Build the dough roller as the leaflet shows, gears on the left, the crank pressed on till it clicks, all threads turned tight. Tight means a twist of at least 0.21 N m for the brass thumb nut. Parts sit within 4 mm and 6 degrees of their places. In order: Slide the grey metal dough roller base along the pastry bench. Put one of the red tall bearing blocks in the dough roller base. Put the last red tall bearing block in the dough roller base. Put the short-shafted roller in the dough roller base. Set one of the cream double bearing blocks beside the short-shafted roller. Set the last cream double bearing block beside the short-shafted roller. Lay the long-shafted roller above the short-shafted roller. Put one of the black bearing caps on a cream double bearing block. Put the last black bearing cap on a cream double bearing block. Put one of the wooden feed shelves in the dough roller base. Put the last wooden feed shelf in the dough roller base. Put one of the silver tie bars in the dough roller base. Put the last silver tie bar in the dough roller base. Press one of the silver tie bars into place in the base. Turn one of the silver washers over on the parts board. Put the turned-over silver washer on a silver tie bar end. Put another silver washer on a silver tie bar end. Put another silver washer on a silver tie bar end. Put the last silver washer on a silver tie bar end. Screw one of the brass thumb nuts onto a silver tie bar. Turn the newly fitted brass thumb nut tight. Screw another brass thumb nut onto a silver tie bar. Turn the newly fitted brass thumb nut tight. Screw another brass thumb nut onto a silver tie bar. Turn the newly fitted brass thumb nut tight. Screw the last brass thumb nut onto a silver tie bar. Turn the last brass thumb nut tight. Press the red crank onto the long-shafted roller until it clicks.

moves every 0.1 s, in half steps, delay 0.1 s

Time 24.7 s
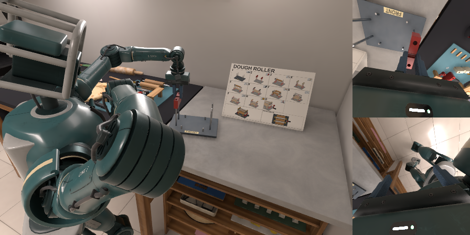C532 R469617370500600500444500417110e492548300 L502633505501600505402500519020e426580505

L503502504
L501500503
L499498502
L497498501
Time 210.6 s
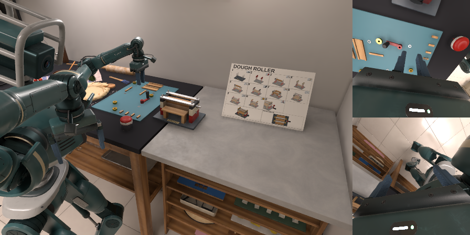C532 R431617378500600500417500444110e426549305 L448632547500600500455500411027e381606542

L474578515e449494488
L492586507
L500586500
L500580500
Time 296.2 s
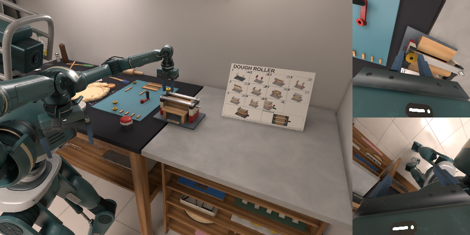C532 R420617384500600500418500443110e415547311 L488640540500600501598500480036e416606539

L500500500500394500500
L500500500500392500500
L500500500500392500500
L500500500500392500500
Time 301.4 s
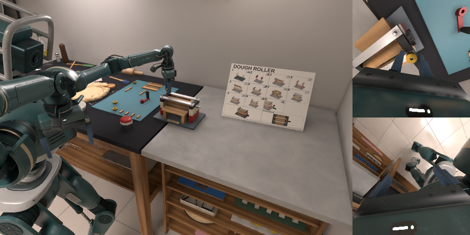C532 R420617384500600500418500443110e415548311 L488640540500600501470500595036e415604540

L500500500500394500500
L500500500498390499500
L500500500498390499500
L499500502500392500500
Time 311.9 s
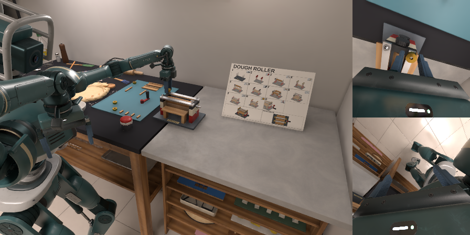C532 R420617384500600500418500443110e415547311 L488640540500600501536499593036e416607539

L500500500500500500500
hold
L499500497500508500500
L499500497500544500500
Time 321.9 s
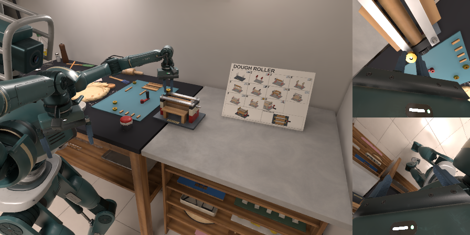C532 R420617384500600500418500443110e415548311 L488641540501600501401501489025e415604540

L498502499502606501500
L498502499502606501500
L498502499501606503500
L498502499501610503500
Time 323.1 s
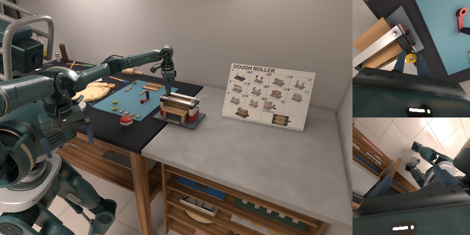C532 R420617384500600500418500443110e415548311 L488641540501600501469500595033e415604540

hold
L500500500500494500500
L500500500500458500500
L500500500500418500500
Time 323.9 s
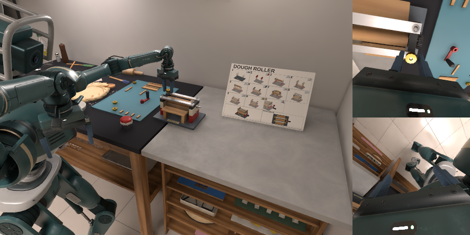C532 R420617384500600500418500443110e415548311 L488641540500600501415500553036e415605540

L500500500500396500500
L502500501499396497500
L500502500499394497500
L500500500500396500500
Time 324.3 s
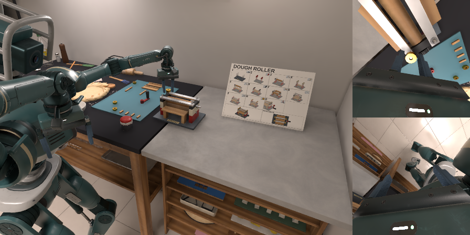C532 R420617384500600500418500443110e415548311 L488641540501600501405501468036e415604540

L500500500500394500500
L500500500498402499500
L500500500498440499500
L500500500500478500500
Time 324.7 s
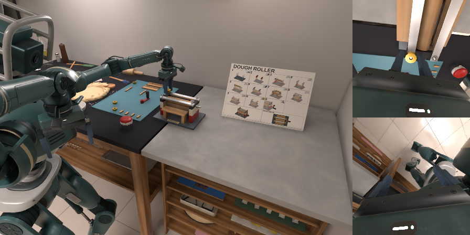C532 R420617384500600500418500443110e415548311 L488641540500600500450501413036e415605539

hold
hold
L500500500500500500464
hold
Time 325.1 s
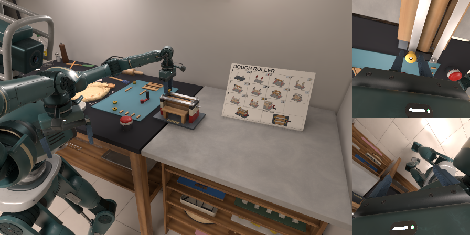C532 R420617384500600500418500443110e415548311 L488641540500600501454501411036e415605539

hold
hold
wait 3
L498500499500506500500
L498500499500532500500
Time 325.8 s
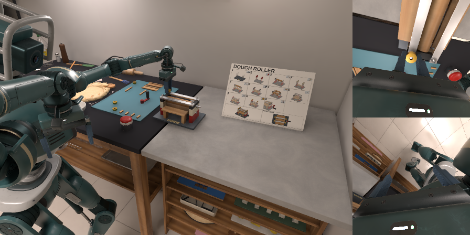C532 R420617384500600500418500443110e415548311 L488641540500600501454501411026e415605539

L498500499500556500500
L501500498500544500500
L501500498500520500500
hold
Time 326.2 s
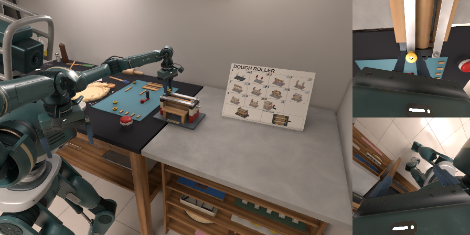C532 R420617384500600500418500443110e415548311 L488641540500600501432501427027e415605540

hold
L499500497500502500515
hold
hold
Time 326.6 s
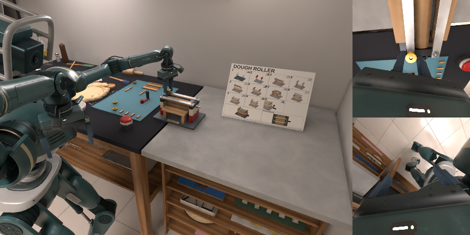C532 R420617384500600500418500443110e415548311 L488641539500600500431501428035e415605540

hold
hold
hold
L496480500500498500500
L484464500500494500500
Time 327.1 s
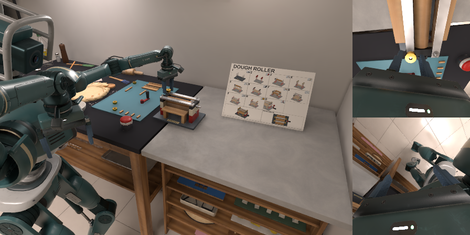C532 R420617384500600500418500443110e415548311 L488641540500600501431501428042e415605540

L455478499500482500500
L426500498500472500500
L405514499500466500500
L399516498499464502500
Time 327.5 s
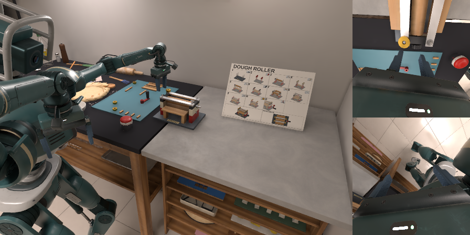C532 R420617384500600500418500443110e415548311 L476637539501600501443501418042e407604543

L397516497499462502500
L398518495497462501500
L398518495497462501500
L397516497499464502500
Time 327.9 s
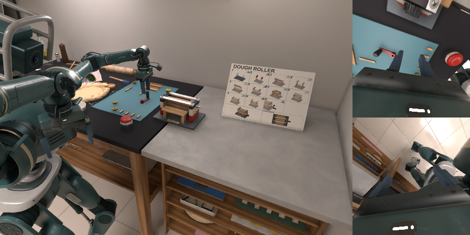C532 R420617384500600500418500443110e415548311 L454641539500600501468501405042e384602548

L397516497499464502500e393482488
L395518496498462499500
L398518495498462499500
L397518497499462502500
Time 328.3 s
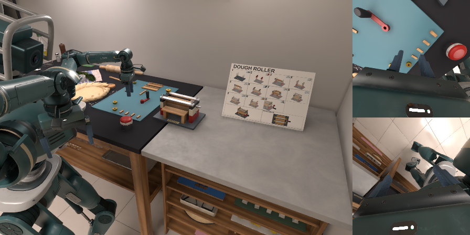C532 R420617384500600500418500443110e415548311 L432644538501600500495500400042e360597545

L402522497499464502500
L411530497499468502500e411492450
L440550497500478500500e440502463
L473564499498490499500
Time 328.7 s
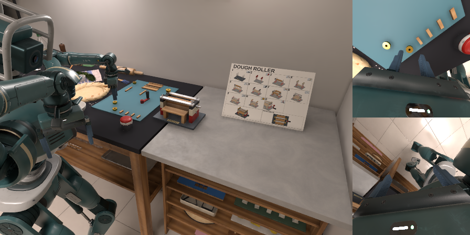C532 R420617384500600500418500443110e415548311 L411650537500600500521500402042e338593535

L491558500
L497540501
L500520500
hold
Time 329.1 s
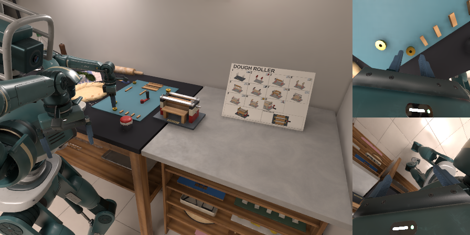C532 R420617384500600500418500443110e415547311 L409661537500600500523500403042e335593533

hold
L499514502
L499528502502500501500
L499530502
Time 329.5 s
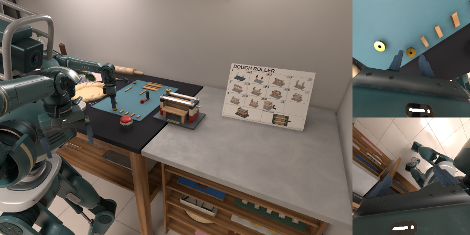C532 R420617384500600500418500443110e415547311 L409664537500600500523500403042e335593533

L500524500
L500520500
L500518500
L502510501
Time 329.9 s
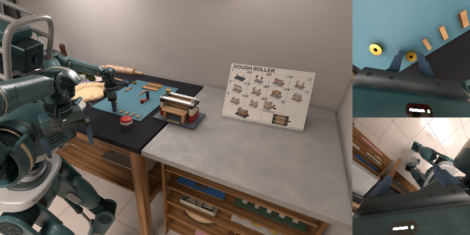C532 R420617384500600500418500443110e415547311 L409669538500600501523501403042e337593534

hold
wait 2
L500500500500500500460
L500500500500500500460
L500500500500500500461
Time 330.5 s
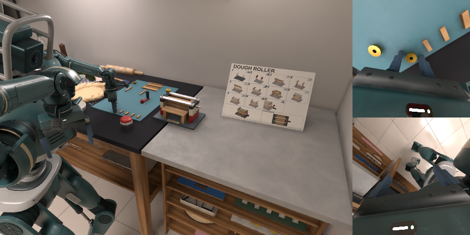C532 R420617384500600500418500443110e415547311 L409670538500600501523501403039e337593535

hold
hold
hold
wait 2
L500478500e491506495
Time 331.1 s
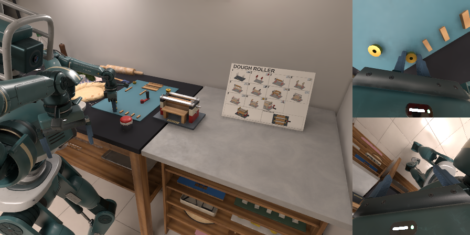C532 R420617384500600500418500443110e415547311 L409670538500600501523501403027e337593535

L500456500
L498438499
L501428498499498502500
L517420498499492502500
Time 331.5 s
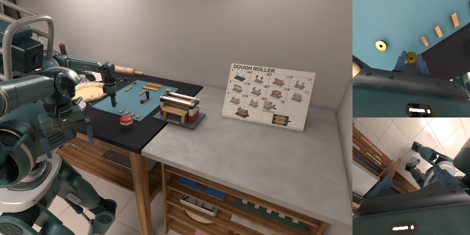C532 R420617384500600500418500443110e415548311 L409659537500600501523501403027e335593533

L539420496500486500500e535506524
L567442489500478500500e566512542
L590466485500470500500e592512552
L603478483500464500500e611516551
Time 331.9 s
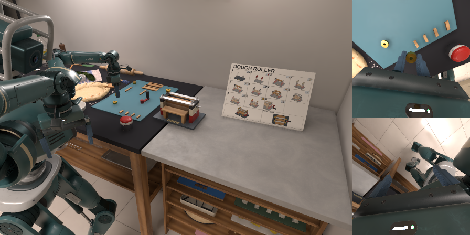C532 R420617384500600500418500443110e415548311 L420645536500600500536500407027e342594538

L603482483500464500500
L601482482500466500500
L603482483501466498500
L603482483501464498500
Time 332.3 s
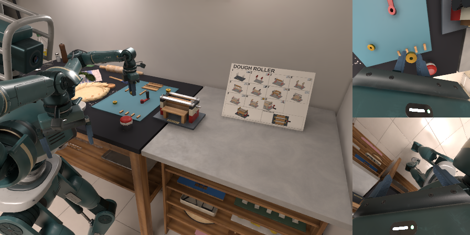C532 R420617384500600500418500443110e415548311 L442641532499600500559501419027e367598547

L600482484501464498500
L600482484499466497500
L600482484500466500500
L590484485500468500500
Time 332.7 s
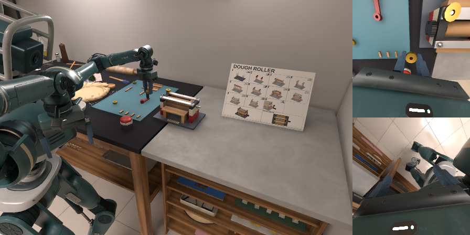C532 R420617384500600500418500443110e415548311 L464637528500600500578500438027e392603547

L578486486501472498500e579500477
L558488490501480498500
L537492495501488498500
L517498498
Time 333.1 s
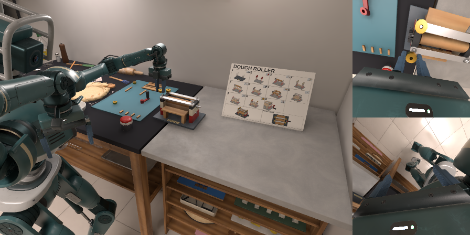C532 R420617384500600500418500443110e415547311 L479634525500600500589500453027e410605542

hold
hold
hold
L501508503
L503516504503500499500
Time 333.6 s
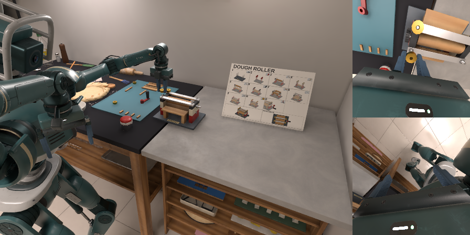C532 R420617384500600500418500443110e415547311 L481634525500600500589500455027e412605541

L501516503
L500514500
L500510500
L500510500
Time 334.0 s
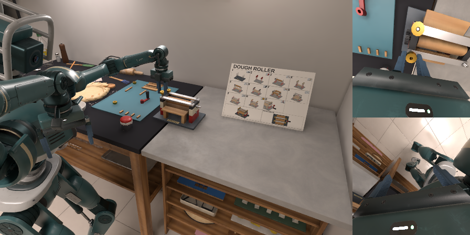C532 R420617384500600500418500443110e415547311 L481637526500600501589500455027e411605541

hold
hold
hold
L500504500
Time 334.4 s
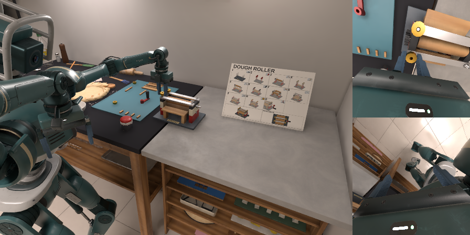C532 R420617384500600500418500443110e415547311 L481639526500600501589500455027e411606541

L500508500500506500500
L502506501500542500500
L502502501502580501500
L502502501502598501500
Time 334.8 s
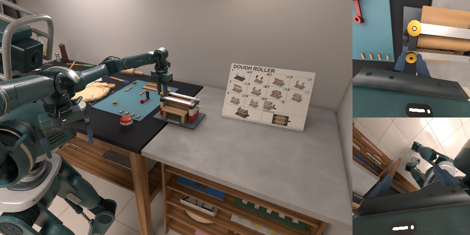C532 R420617384500600500418500443110e415547311 L481640526500600501577501437027e411606541

L502502501502602501500
L502502501502602501500
L502502501502604501500
L502502501502604501500
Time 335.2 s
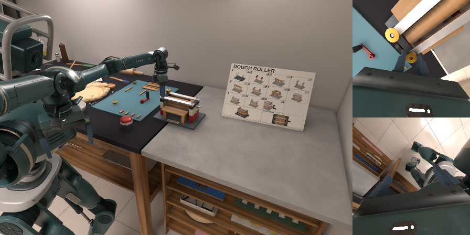C532 R420617384500600500418500443110e415547311 L481640525501600501512501401027e411606542

L502502501502604501500
L502502501504602502500
L502502501504602502500
L502502501502604501500
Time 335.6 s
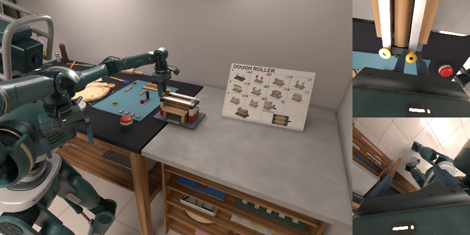C532 R420617384500600500418500443110e415547311 L481640525500600501440501420027e411606541

L502502501502604501500
L502502501502602501500e499490502
L502502501502602501500
L502502501502602501500
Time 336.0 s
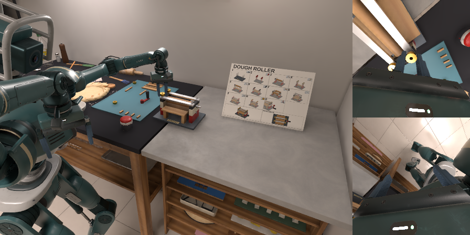C532 R420617384500600500418500443110e415548311 L481640525500600501401501486027e411605542

L502502501501602503500
L502502501501604503500
L502502501501604503500
L502502501502602501500
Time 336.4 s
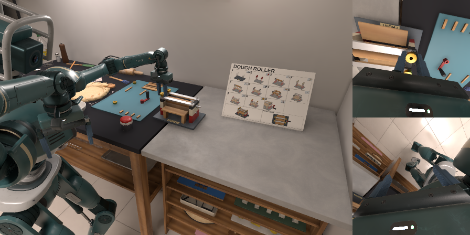C532 R420617384500600500418500443110e415548311 L481640525500600501419500559027e411605542

L504502502502602501500
L504502502501602503500
L504502502502594501500
L502502501502558501500
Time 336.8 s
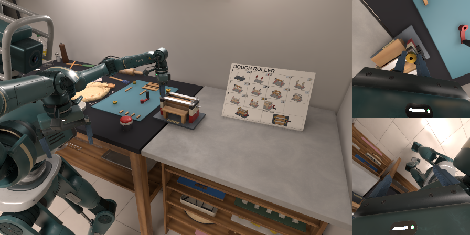C532 R420617384500600500418500443110e415548311 L481640525500600501481499598027e411605542

L502502501502522501500
hold
hold
L504502502501500498510
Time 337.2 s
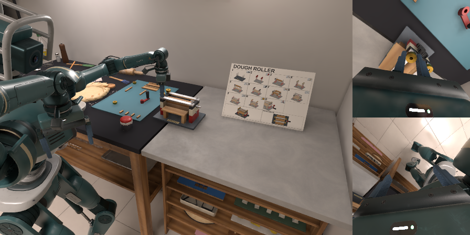C532 R420617384500600500418500443110e415548311 L481640525500600501499499600027e411605542

L504502502501500498509
hold
L500502500
L498500499502492501500
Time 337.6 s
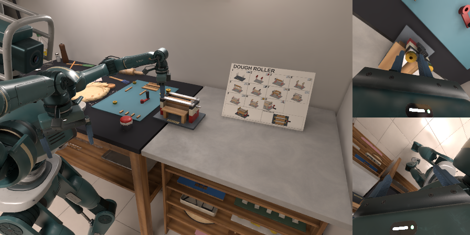C532 R420617384500600500418500443110e415548311 L481640526501600501500499600036e411605542

L498500499500454500500
L500500500498414499500
L500500500498396499500
L500500500500392500500
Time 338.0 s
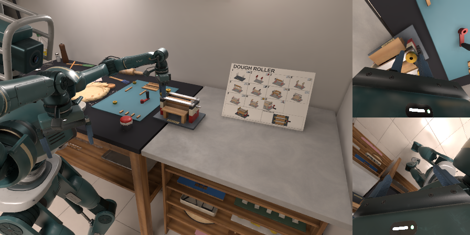C532 R420617384500600500418500443110e415548311 L481640526500600501458499591036e411606542

L500500500501392498500
L500498500499394497500e496492503
L500498500499390497500
L500500500498390499500
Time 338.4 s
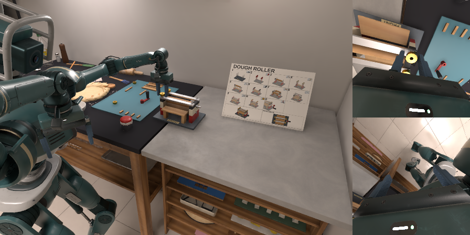C532 R420617384500600500418500443110e415548311 L481640526500600501405500532036e411605542

L500502500498394499500
L500500500499392497500
L500500500501392498500
L500500500500392500500
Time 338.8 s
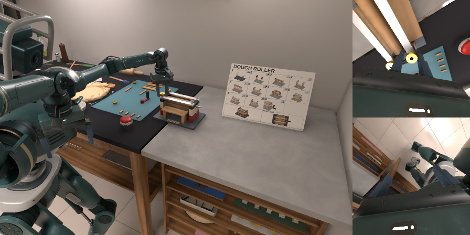C532 R420617384500600500418500443110e415548311 L481640526501600501411501454036e411605542

L500500500498390499500
L500500500499392497500
L500498500499392497500
L500500500498392499500
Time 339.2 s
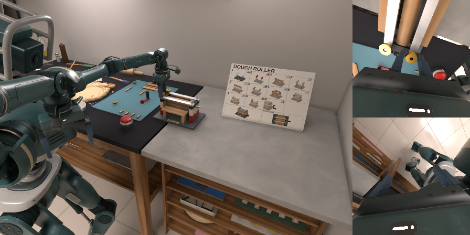C532 R420617384500600500418500443110e415548311 L481640526501600501473501404036e411606542

L500500500498392499500
L500500500500392500500
L500500500501394498500e499492502
L500500500501392498500
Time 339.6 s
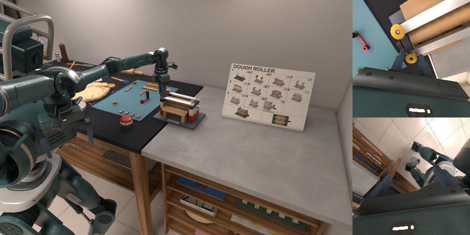C532 R420617384500600500418500443110e415548311 L481640526500600501552501414036e411607541

L500498500499392497500
L500500500498392499500
L500500500498392499500
L500500500498390499500
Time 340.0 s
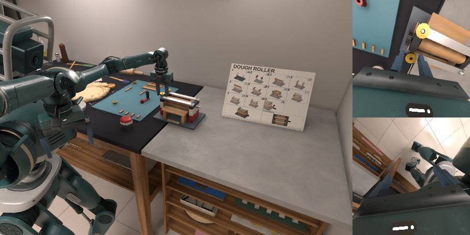C532 R420617384500600500418500443110e415548311 L481640526500600501598500478036e411606542

L500500500499392497500
L500500500500394500500
L500500500500392500500
L500500500498400499500
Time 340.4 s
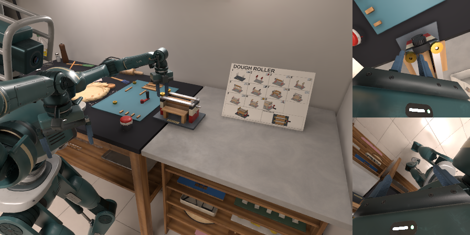C532 R420617384500600500418500443110e415548311 L481640526500600501583499556036e411607541

L500500500498436499500
L500500500500476500500
hold
hold
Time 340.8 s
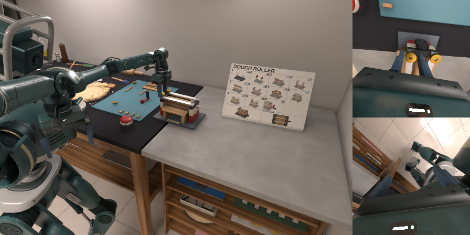C532 R420617384500600500418500443110e415548311 L481640526500600501556499583036e411607541

L500500500500502500464
hold
L500500500500500500500
hold
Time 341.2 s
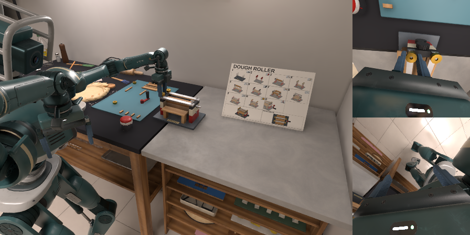C532 R420617384500600500418500443110e415548311 L481640525500600501556499583027e411607541

L501500503500506500500
L501500503500544500500
L501500503502586501500
L501500503502606501500
